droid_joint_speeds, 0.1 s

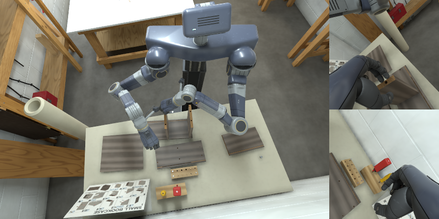R joints 67 66 -65 113 72 -78 -5, 470 -219 1105, 13 -2 -99, 77 63 9, 19, tips 15 22 124, 15 68 125, 6 44 74, -10 40 65, -21 39 59. L joints -5 69 -71 111 61 -81 24, 249 -159 1081, 0 0 -100, -12 99 0, 29, tips 15 -25 124, 24 -69 125, 6 -69 125, -10 -40 66, -22 -39 59. Torso joints 652. Base. Camera 659 -72 2031, -39 -10 -91, -8 99 -8

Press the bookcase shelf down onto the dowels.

[-0.01, -0.02, 0.02, -0.02, 0.40, -0.12, -0.66, 0.85, 0.000, -0.047, 0.011, -0.002, 0.071, 0.011, 0.000, 0.005, 0.033, -0.005, -0.001, 0.022, 0.001, 0.007, 0.013, 0.00, 0.00, 0.00, 0.00, 0.00, 0.00, 0.00, 0.70, 0.000, 0.000, 0.000, 0.000, 0.000, 0.000, 0.000, 0.000, 0.000, 0.000, 0.000, 0.000, 0.000, 0.000, 0.000, 0.000, 0.000, 0.000, 0.00]
